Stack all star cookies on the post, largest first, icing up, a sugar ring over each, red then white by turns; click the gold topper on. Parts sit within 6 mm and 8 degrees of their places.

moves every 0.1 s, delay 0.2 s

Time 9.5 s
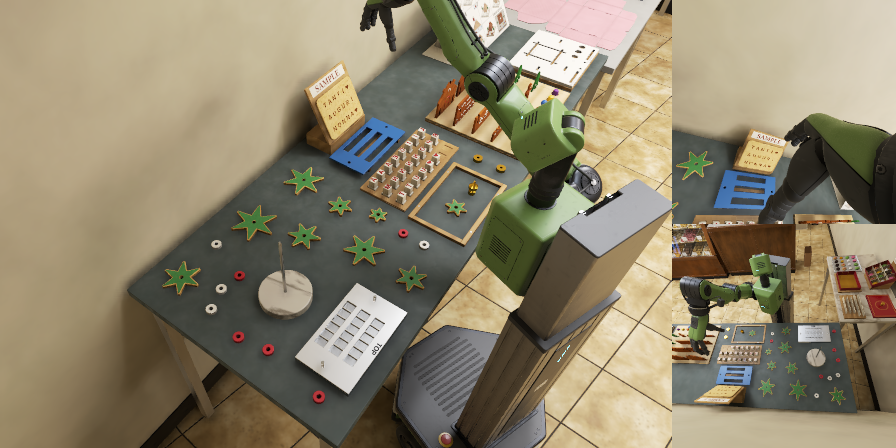C549 R531670551500600500445500583096t515488623i521606624m504606625r487607622e593672508

hold
R500497500
R500490500e500490500
R500482500e500482500
R500478500e500478500
R500480500e500480500
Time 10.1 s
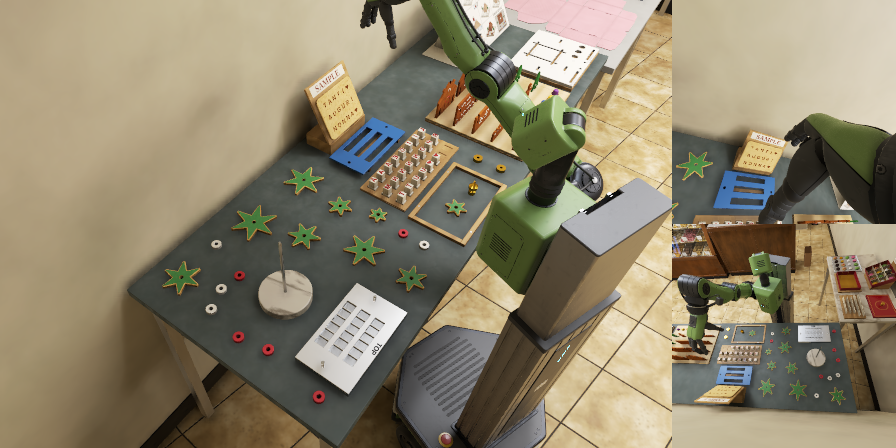C549 R531667551500600500445500583096t515488623i521606624m504606625r487607622e593670508

R499487500e500486500
R499495500
hold
hold
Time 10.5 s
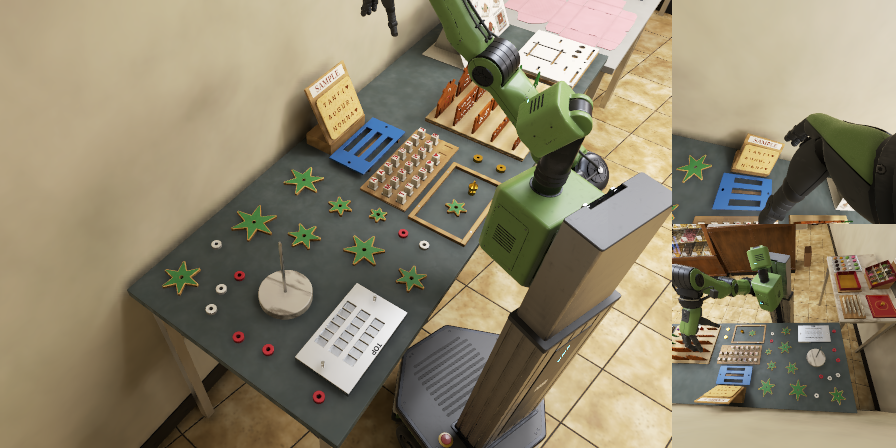C549 R531660551500600500445500583096t515488623i521606624m504606625r487607622e593662508

hold
hold
Ri499500500m500496500
Ri497500500m500476497r500484501
Ri496500500m501449480r500456492
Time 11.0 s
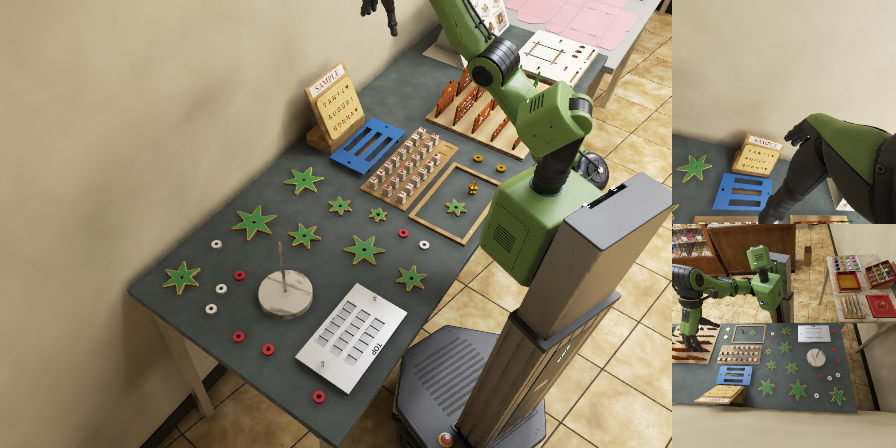C549 R531660551500600500445500583096t515488623i521606624m504606625r487607622e593662508

Ri495500500m502445456r502438465
Rm502465456r503452448
Rm501487473r503478457
Rr501496479
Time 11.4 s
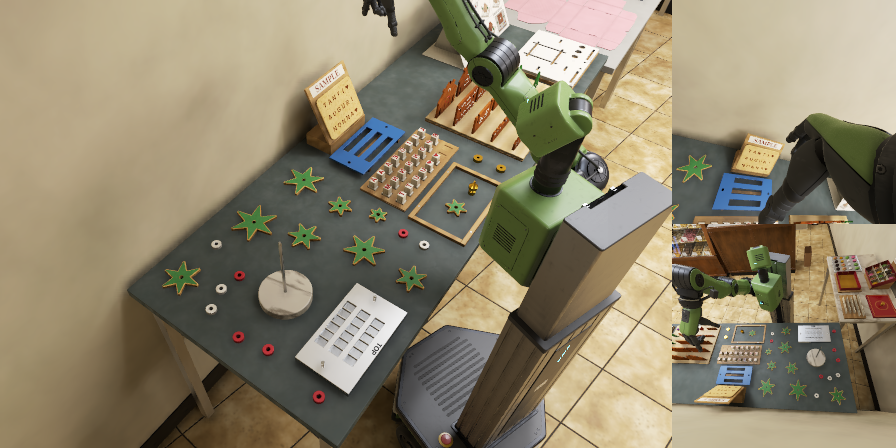C549 R531660551500600500445500583074t515488623i516605624m505549594r488550602e593662508

Rm500499495r500499493
Rr500500496
hold
B499500500
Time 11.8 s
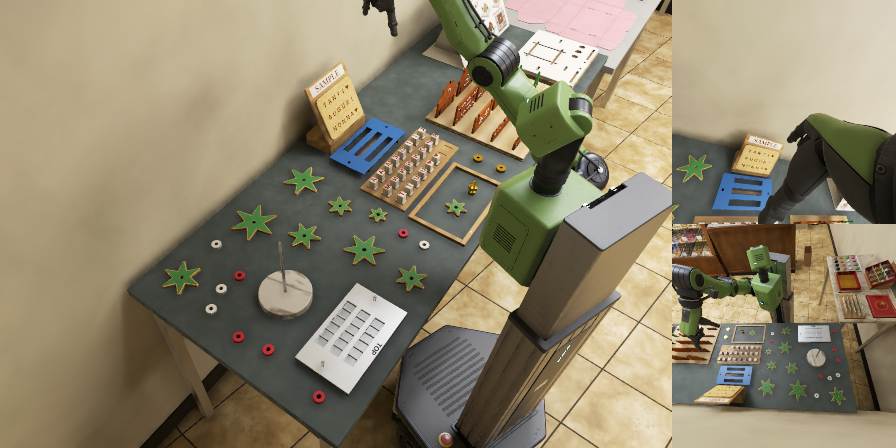C549 R531660551500600500445500583072t515488623i515605624m506544576r490539569e593662508

B491500500
B478500500
B464500500
B452500500
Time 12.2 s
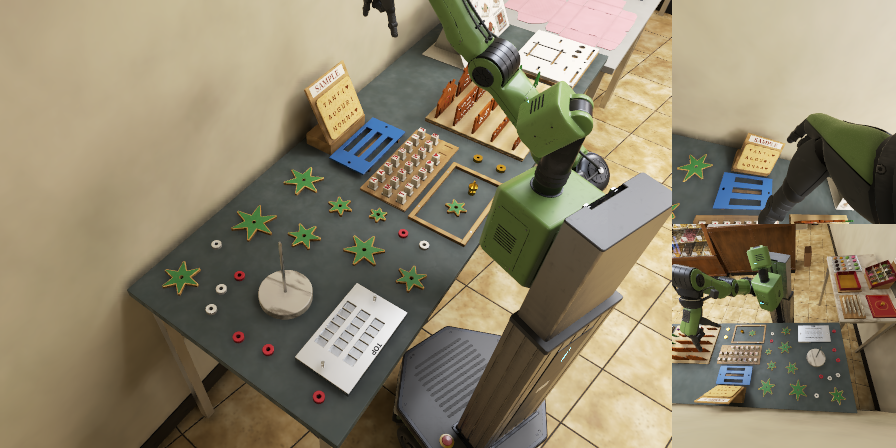C549 R532661550500600500445500583072t515488623i515605624m506544575r490540566e594662506

B444500500
B440500500
B442500501
B446500501
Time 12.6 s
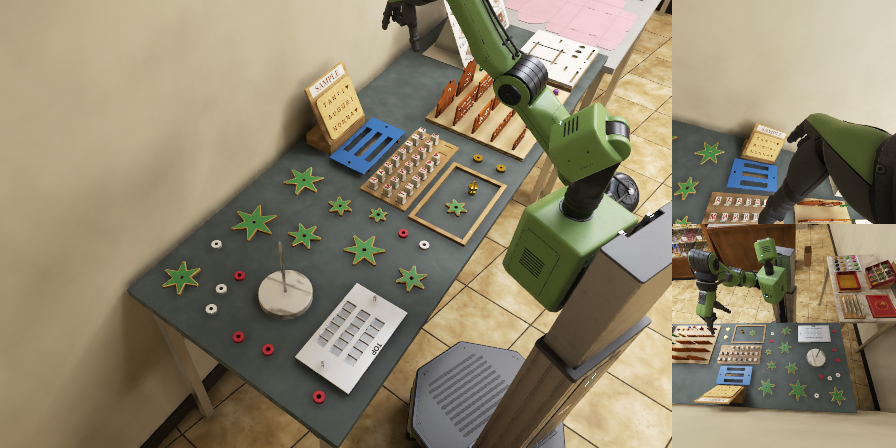C549 R544660531500600500445500583072t515488623i515605624m506544575r490540566e604662491

B454500500
B466500500
B480500500
B493500501
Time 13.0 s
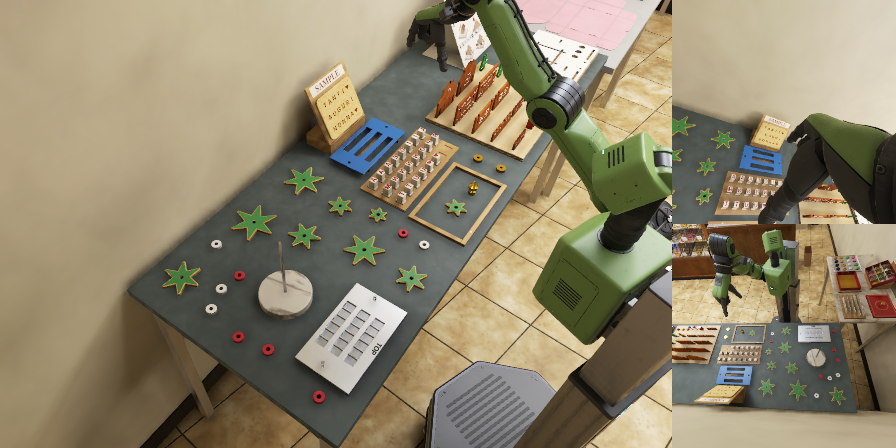C549 R557660512500600500444500583072t515488623i515605624m506544575r490540566e617662471

B501500505
B503500513
B503500521
B504500529
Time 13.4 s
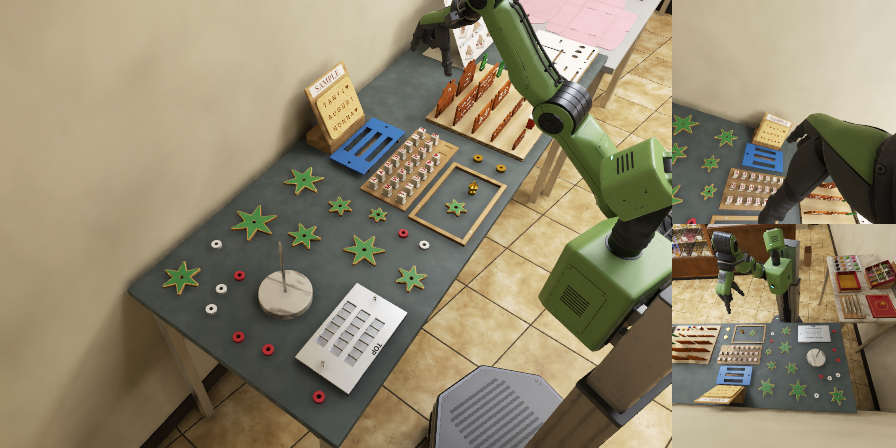C549 R557660510500600500444500583072t515488623i515605624m506544575r490540566e620662467

R500499498 B505500536
B505500543
R498501500 B506500549
B507500555
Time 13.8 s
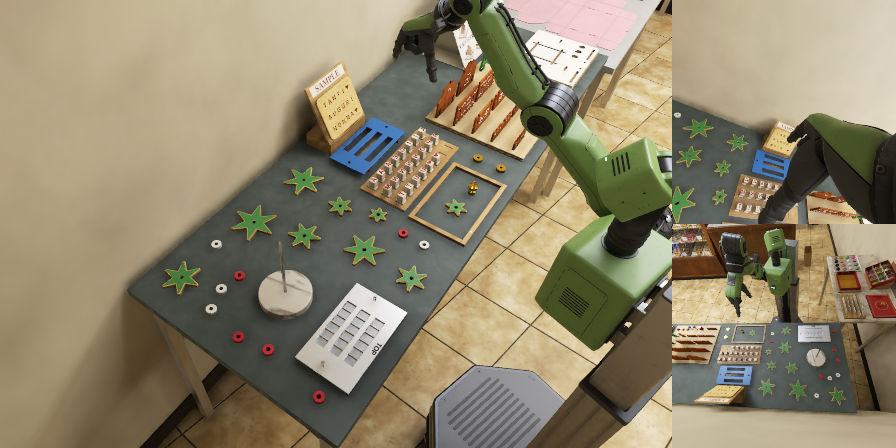C549 R546660501500600500436500577072t515488623i515605624m506544575r490540566e613662465

B508500561
B508501566
B509501570
R500500499 B509501574
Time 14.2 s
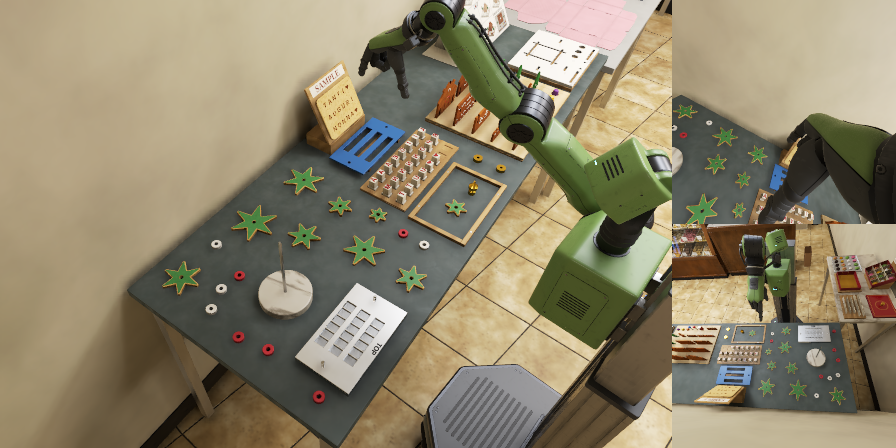C549 R527660484500600500424500565072t515488623i515605624m506544575r490540566e600662460

B510501577
B510501580
B511501582
B511501583
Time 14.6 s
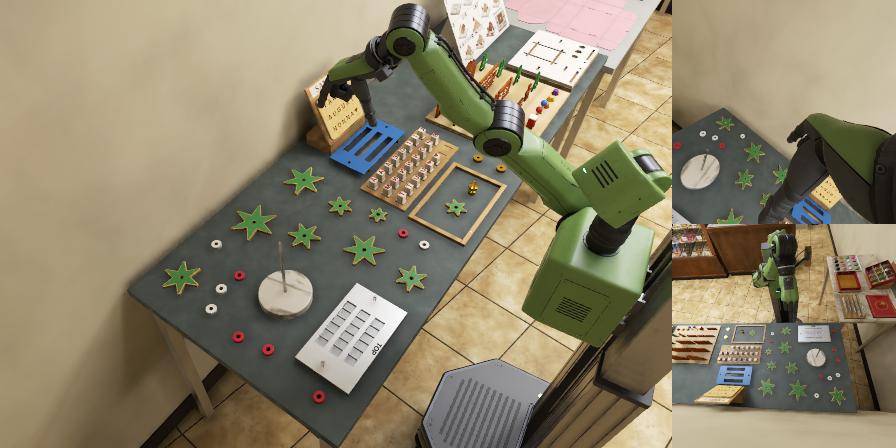C549 R508660457500600500411500546072t515488623i515605624m506544575r490540566e585662451

B511501584
R500500499 B510501584
B510501584
B510501582
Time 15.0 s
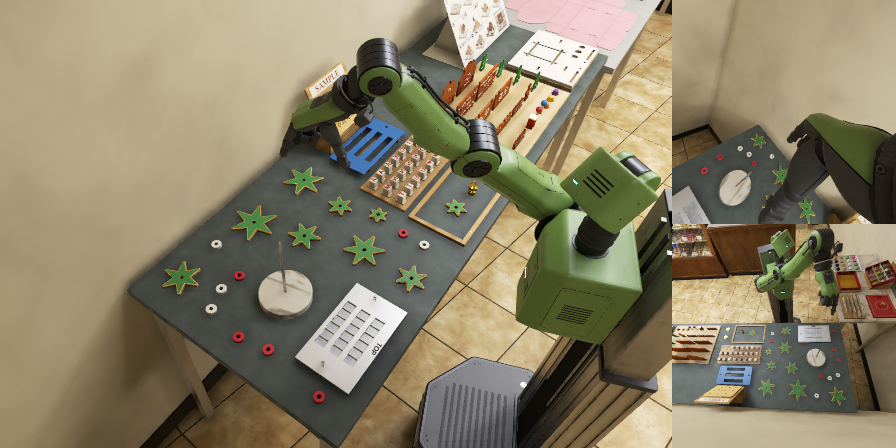C549 R494660423500600500403500523072t515488623i515605624m506544575r490540566e570662436

B510501580
B510501576
B510501573
B509501569
